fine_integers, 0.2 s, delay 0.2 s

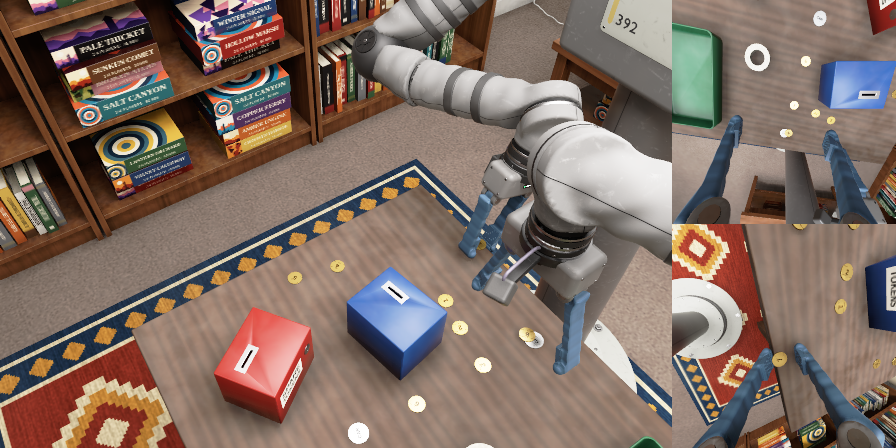R 331 -33 9, 34 -1 -94, 94 -1 34, 33. L 464 162 159, 0 0 -100, 0 -100 0, 124. Camera 846 367 790, -33 -56 -76, -84 54 -3
33098,-3343,944,20443,20144,3515,3300,46406,16154,15905,31415,17,-3,12400

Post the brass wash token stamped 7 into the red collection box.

33343,-3320,2302,20447,20145,3522,0,46403,16154,15903,31413,16,-7,12400
